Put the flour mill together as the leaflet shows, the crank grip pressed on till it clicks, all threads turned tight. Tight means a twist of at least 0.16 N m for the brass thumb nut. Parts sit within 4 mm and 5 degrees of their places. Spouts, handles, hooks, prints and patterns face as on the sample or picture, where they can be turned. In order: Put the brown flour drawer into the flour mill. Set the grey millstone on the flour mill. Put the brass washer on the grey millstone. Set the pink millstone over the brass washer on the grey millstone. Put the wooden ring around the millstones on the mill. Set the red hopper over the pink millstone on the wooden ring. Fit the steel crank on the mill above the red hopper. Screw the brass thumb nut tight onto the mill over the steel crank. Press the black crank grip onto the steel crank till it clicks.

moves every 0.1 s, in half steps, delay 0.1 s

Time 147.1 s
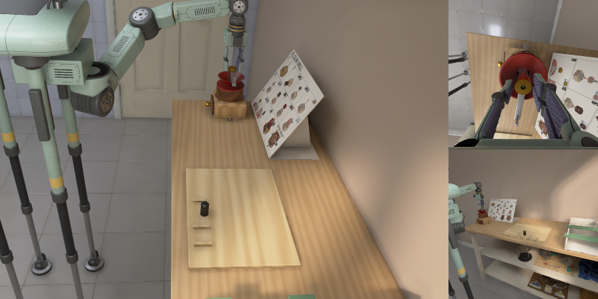C535 R522664636499600500595501531037e435626631

R500502500500388500500
R500500500500412500500
R500498500500454500500
hold
hold
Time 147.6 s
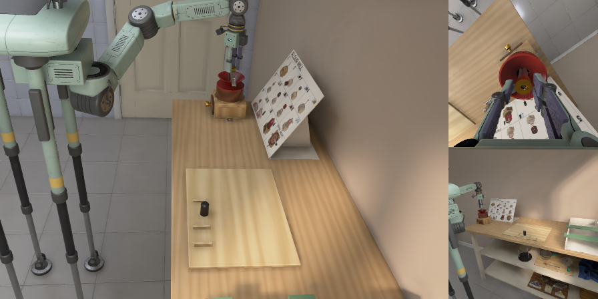C535 R522663635500600500552500585037e435625630

R500500500500500500462
hold
hold
hold
hold
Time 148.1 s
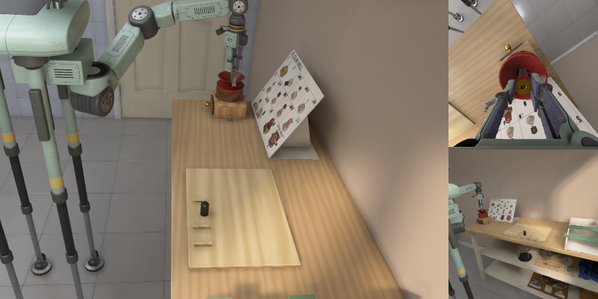C535 R522664636500600500552500586028e435625630

hold
hold
hold
hold
hold
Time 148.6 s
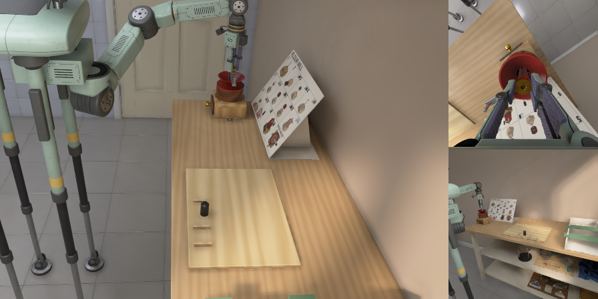C535 R522664636500600500552500586028e435625630

R500500500500544500500
R500500500500586500500
R500500500500604500500
R500500500500604500500
R500500500499606502500
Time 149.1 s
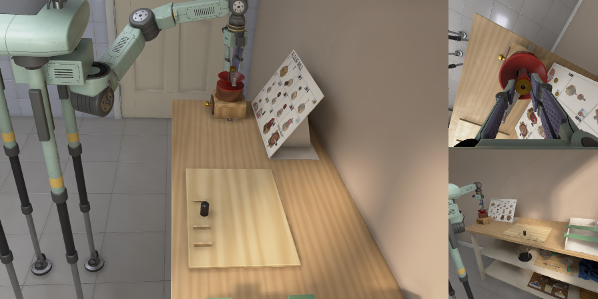C535 R522664636500600501591500542027e435627631

R500500500499606502500
R500500500499606502500
R500500500499604502500
R500500500499604502500
R500500500499608502500
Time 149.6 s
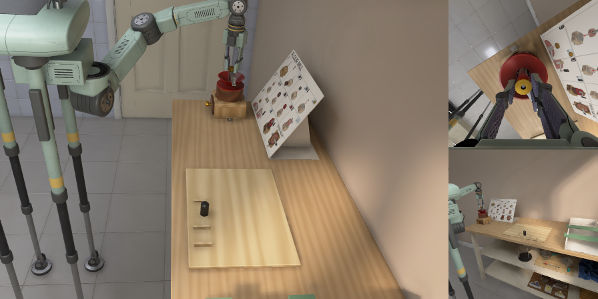C535 R522664636500600500587500450027e436632633

R500500500499606502500
R500500500499606502500
R500500500499606502500
R500500500499606502500
R500500500500604500500
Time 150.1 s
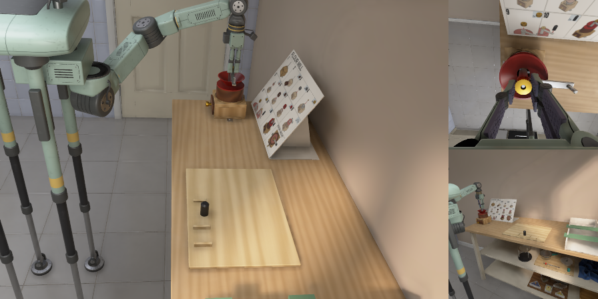C535 R522664636500600500517500401027e438636634

R500500500500606500500e498498499
R500500500499606502500
R500500500499604502500
R500500500499606502500
R500500500499598502500e497490496
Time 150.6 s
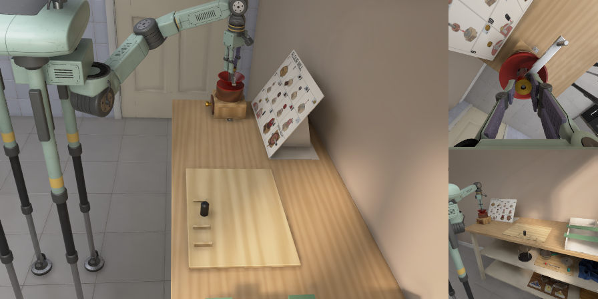C535 R522664636500600501429500430027e438637635

R500500500499562502500
hold
R500500500
hold
R500500500500504500516
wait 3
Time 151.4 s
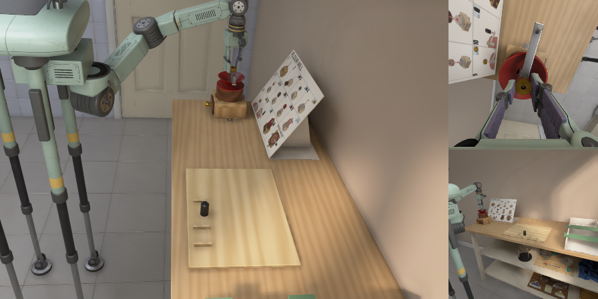C535 R522664636499600500405499468027e438636634

hold
hold
hold
hold
R500498500
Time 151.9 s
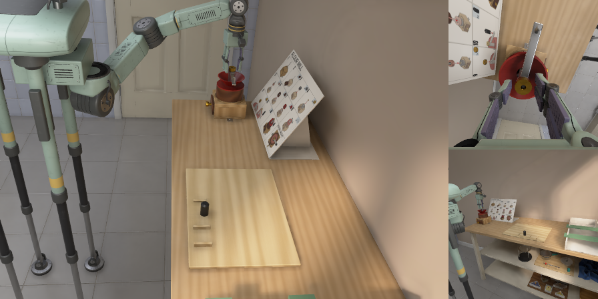C535 R522664636499600500405499470044e438636634

R500484500
R499466497
R497450480498498499500
R495444459497498496500
R492468430497496492500
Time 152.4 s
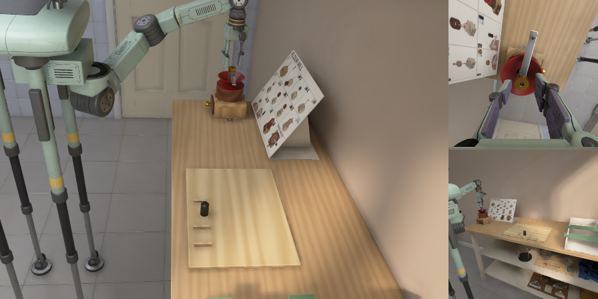C535 R522657634500600500405500469044e439633632

R489502406498492487500
R487520391495488484500e460504520
R487522391492488480500
R486520389492486477500
R487520391492486477500
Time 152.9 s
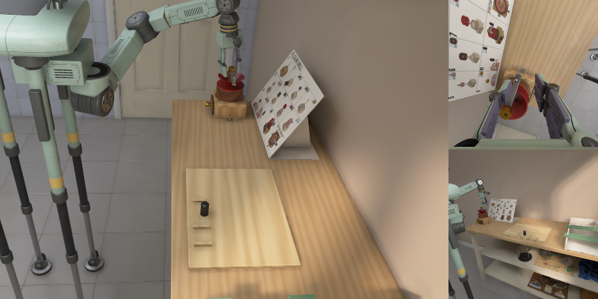C535 R519656610512599498408511462044e432631635

R488522390492486477500
R488522390492486476500e502528513
R487520391494486477500e514524507
R488522390494486477500e520510497
R487522391497488480500e537512490
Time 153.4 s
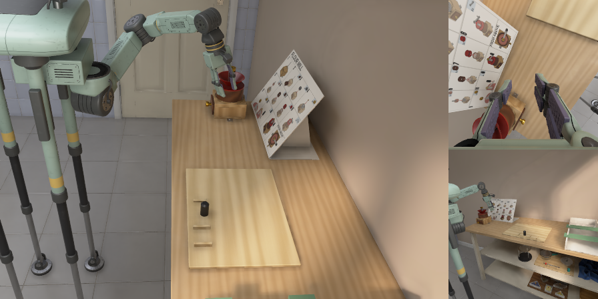C535 R515662578536593496419529448044e429635638

R487522391496490482500e548506482
R490522391496492486500e563506475
R486522393496492491500e575508465
R486524393492494498500
R486524393488496505500e579506449
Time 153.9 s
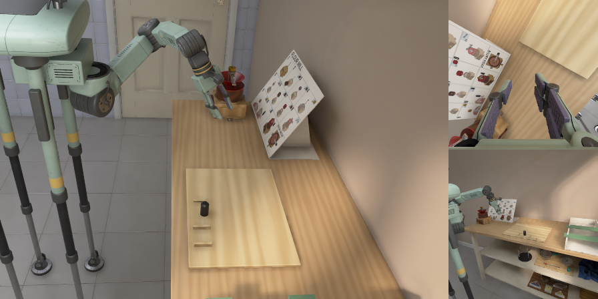C535 R512668549548588497428537441044e443636632

R486524393486496509500e584518445
R486526393485494508500e576514443
R485526391483494507500
R484524390482494509500
R484526392482494509500
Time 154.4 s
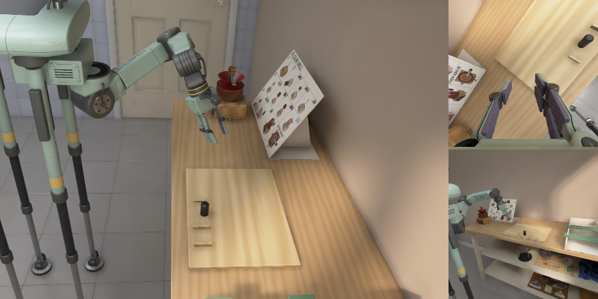C535 R508675520542590488430524433044e463637617

R486526393480494508500
R487526391480494508500
R487526391480494508500
R486526393483494507500e543514428
R485528395484496505500e540516424
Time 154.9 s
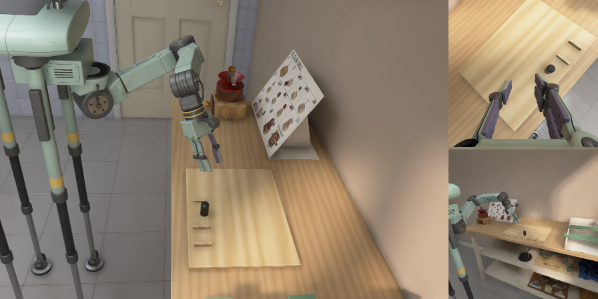C535 R505682492537590476433507426044e476637598

R488534408487496502500e533516429
R492538426492498503500
R495538454495500502500
R499534481
R501520498
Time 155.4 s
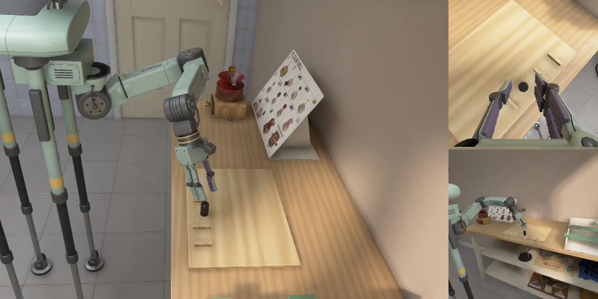C535 R502691472535589470435500424044e485641581

hold
R500500500
hold
R500504500
R500516500
R500532500
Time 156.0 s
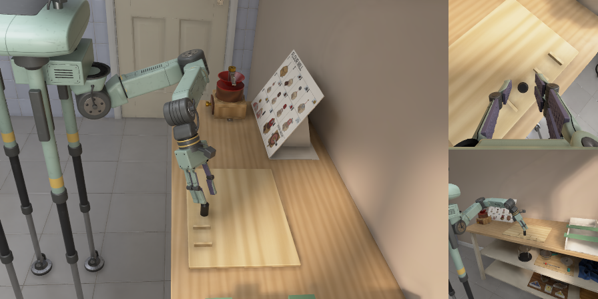C535 R502693472535588469435499424044e485643581

R500548500501500498500
R502554501
R500546500
R500532500
R499516502
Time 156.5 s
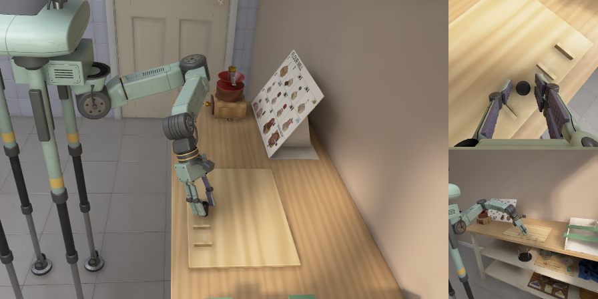C535 R502705472536588470435500424044e486647581

R500504500
hold
R500500500500500500460
R500500500500500500460
R500500500500500500460
R500500500500500500463
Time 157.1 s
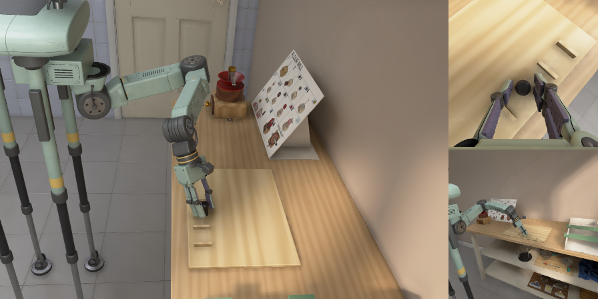C535 R502706472536588470435500424040e487648581

hold
hold
hold
hold
hold
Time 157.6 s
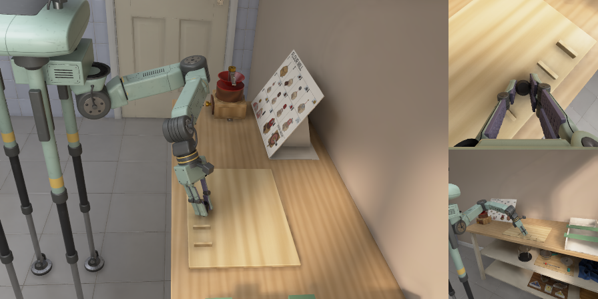C535 R502706472536588470435500424023e487648581

hold
R500484500
R501466503
R503442515500498500500
R505430534500494500500
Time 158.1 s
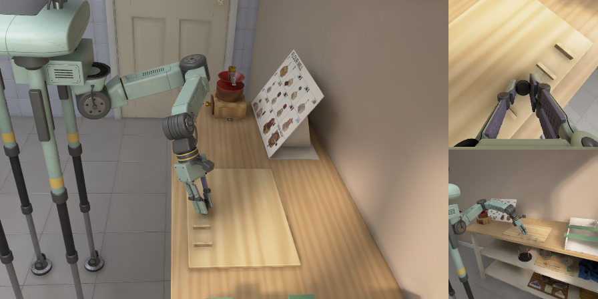C535 R502703472536588470435500424023e486647581

R509436564500488500500
R512450588500480500500
R513458600499474502500
R514460602502472501500
R514462602502468501500
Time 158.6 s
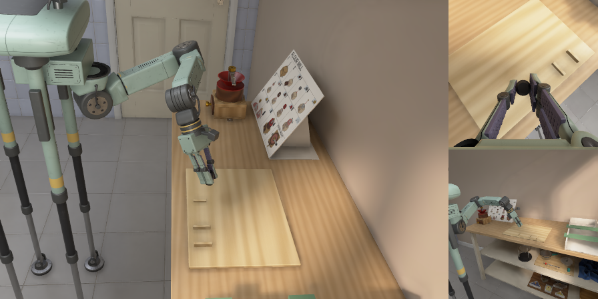C535 R505688490539588474446500416023e478640596

R514462602502466501500
R514462602502464501500e464504556
R515464601502462501500e474522550
R514468598500462500500e467510546
R514468598500462500500e457494543
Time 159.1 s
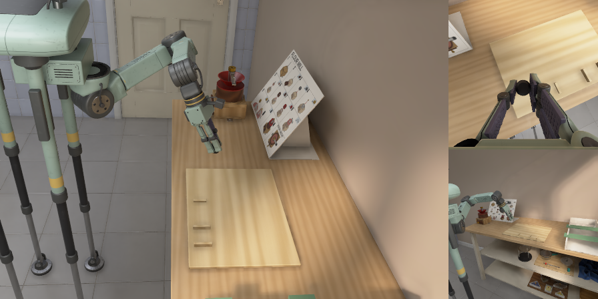C535 R508677517545588487473500404023e467639613

R513466595502462501500
R513468595502460501500
R514470593503460499500
R511470594501462498500
R511470594500464500500
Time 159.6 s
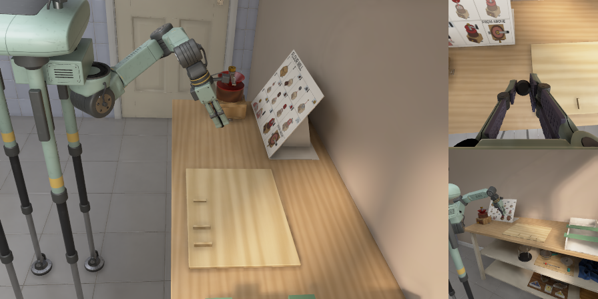C535 R511669542547588504508500400023e455636623

R512470597500464500500
R514472598502462501500
R513470600502462501500e452476518
R512470601502464501500
R512472606501466498500
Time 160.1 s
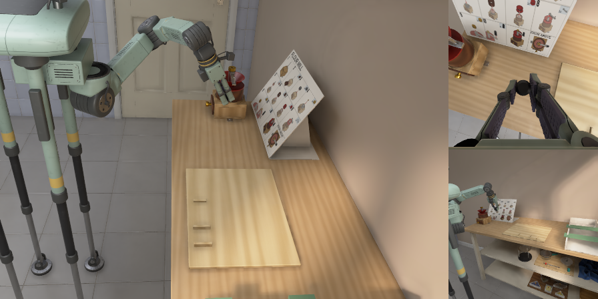C535 R515661568542589519540500409023e443632630

R514476607501468498500
R514480607502472501500
R511486599502476501500
R511492587501480498500
R509498564501488498500
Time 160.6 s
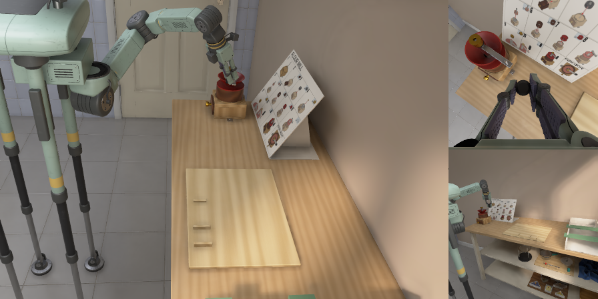C535 R517655594536589529562500422023e432630634

R505500541503494499500
R501500519502496501500
R500498504500498500500
hold
R501500498
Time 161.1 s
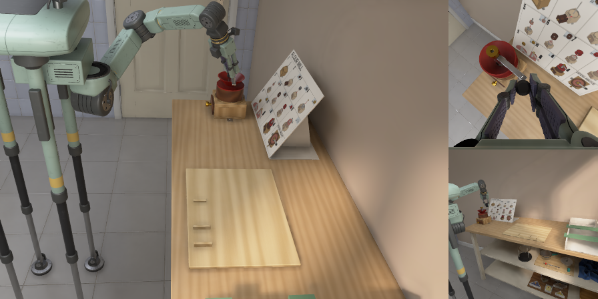C535 R519654606533588533569500428023e429631636

R501500503
R510502512502500501500
R518506521504500500500
R521510525504500500500
R517514523
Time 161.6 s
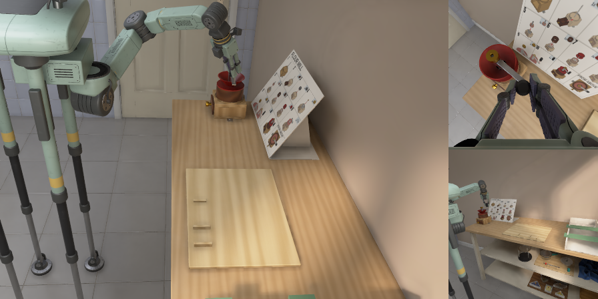C535 R521655609533588534569502428023e430631636

R510518512503500499500
R504520505
R502522501
R502524501
R502526501
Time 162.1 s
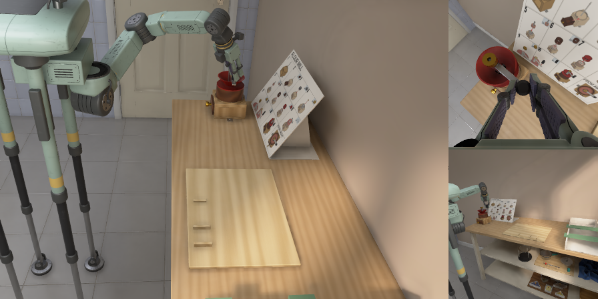C535 R523660611534587536569503428023e430633637

R502524501
R500520500
R500522500e502516505
R500528500
R502534501
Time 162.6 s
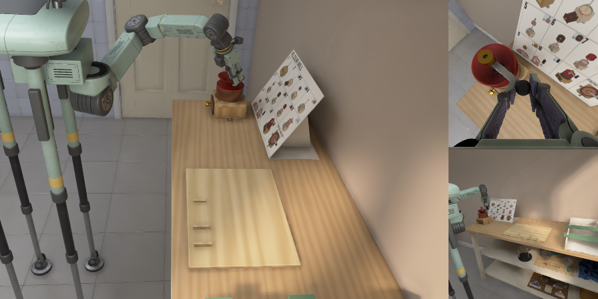C535 R524664611535586536569502428023e430636638

R502534501
hold
hold
R504522502
R504510502
R504502502
